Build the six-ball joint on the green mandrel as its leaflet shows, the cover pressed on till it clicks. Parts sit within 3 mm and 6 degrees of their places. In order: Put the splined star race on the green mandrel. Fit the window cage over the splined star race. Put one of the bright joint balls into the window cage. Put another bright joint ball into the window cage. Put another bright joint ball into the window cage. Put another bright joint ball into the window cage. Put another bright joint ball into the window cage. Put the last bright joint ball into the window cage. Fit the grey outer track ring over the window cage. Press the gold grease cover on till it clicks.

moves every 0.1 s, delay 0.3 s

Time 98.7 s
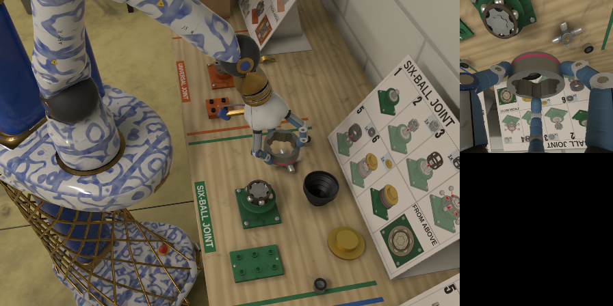C550 R527674401537593498561478576071t500454646i539521646m465520646e441564396

R489523488499507503500
R495519495499505503500
R497514499500503502500
R499507500
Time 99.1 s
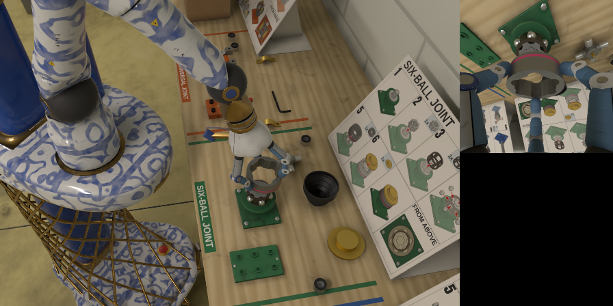C550 R518684391531595493571481568071t500454646i538521646m464519646e442565394

hold
Rt501525494m516487494
hold
R499498500499501500500
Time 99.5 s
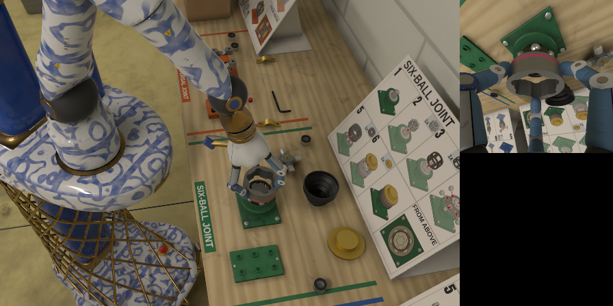C550 R517690390529596492574483565071t500454646i538521646m464520646e447567393

R498501500498502497500
R498503502497502495500
R498504503497501496500
R498505503498501497500t501524494i475478489m516488494
R498506502
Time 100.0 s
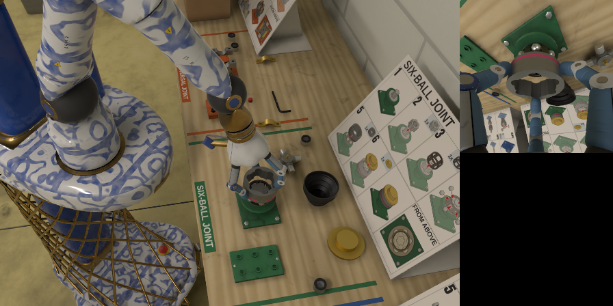C550 R517690390530595490575483564071t500454646i538521646m464519646e447567395

R499507501
R500509500
R500511499
R499511500t501524494m515488495
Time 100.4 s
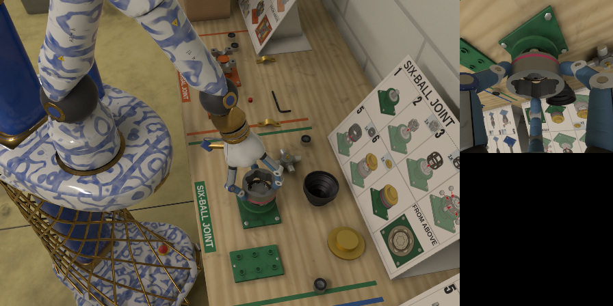C550 R517693391534593487575481563071t500454646i538521646m464519646e450567401

R499509500
R499504500
R499501500
hold
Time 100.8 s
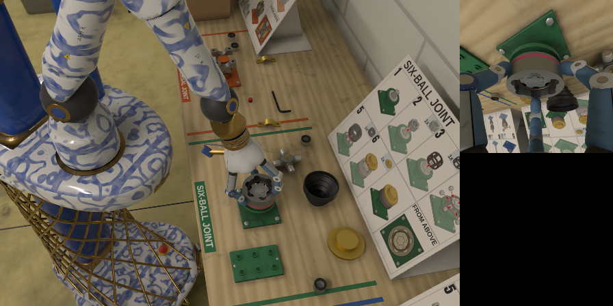C550 R517698390534593487575481563071t500454646i538521646m464519646e455569404

hold
R500501500t501518496i479485493m511491496
Rt500506499i493494499m504497499
Rt500499500i501500500m499500500
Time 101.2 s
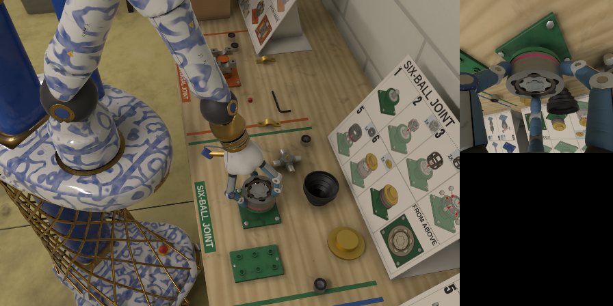C550 R517699390534593487575481564071t500454646i538520646m464520646e457569407

R500500499t500499500m499501500
Rt500498500i502500500m498501500
Rt500498500i502500500m497502500
Rt500494500i505503500m493504500
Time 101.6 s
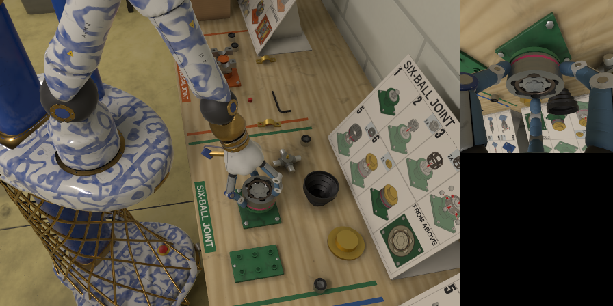C550 R517699390534593487575481564073t500453646i539522646m463520646e457570408

Rt500496500i505504500m491506500
Rt500499500m494505500
Rm497502500
Ri500501500m500501500
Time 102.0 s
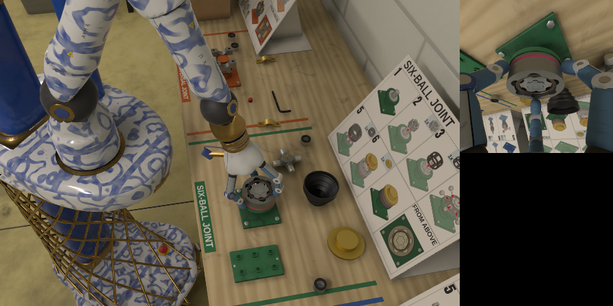C550 R517699390534593487575481563080t500449646i542523646m460522646e457570407

hold
R499499501
R500491500
R502481498
R511476492503504500500
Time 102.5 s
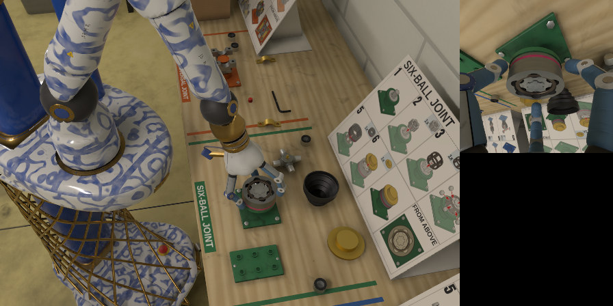C550 R517699390534593487575481563088t500448646i545526646m455526646e457570407

R523477487506508500500
R536481482509512501500
R543486478510514502500
R547491476510514504500e523523464
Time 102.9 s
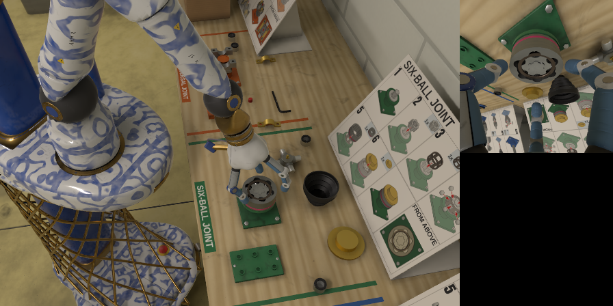C550 R520691388534593488578480560088t500448646i545526646m455526646e450567398

R548496476509515505500e530529467
R547501477507515506500
R546505478505515507500
R543511479504514509500
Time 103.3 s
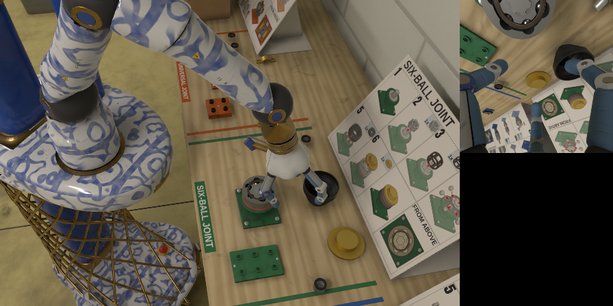C550 R539686379527596495589477539088t500448646i545526646m455526646e455574383

R540516480503514510500
R532520484502512509500
R522521488501510507500
R514518492500508505500
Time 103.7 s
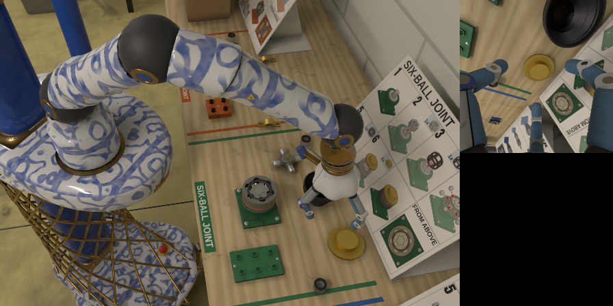C550 R557690370512599499598488516088t500448646i545526646m455526646e473591374

R509513495499505503500
R504507498499502501500
hold
hold
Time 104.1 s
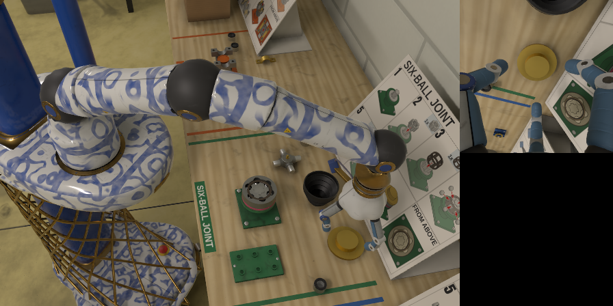C550 R566698365501600501600499502088t500448646i545526646m455526646e487610375

hold
hold
hold
Rt500506500i495497500m505497500
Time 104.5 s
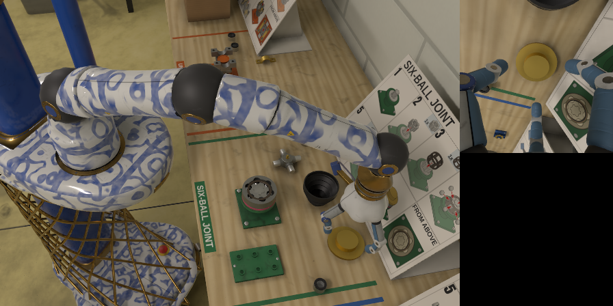C550 R566699365500600500600500501088t500448646i545526646m455526646e489613375

Rt500511500i490494500m510494500
Rt500512500i490494500m510494500
Rt500503500i497498500m503498500
Rt500510498i488493497m512493497
Rt500503500i497498500m503498500
Rt500507499i491495499m508495499
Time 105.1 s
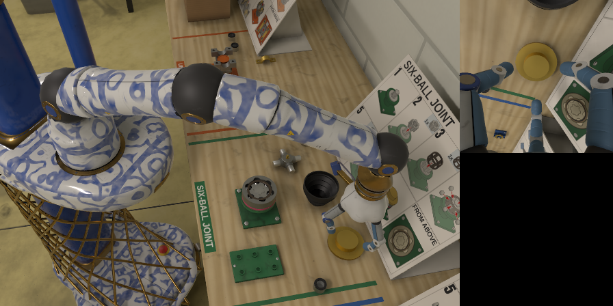C550 R566699365501600500600499501070t500458646i537522647m463522646e489613375

Rt500498501i502501501m498501501
Rm498501501
Ri504502501
hold
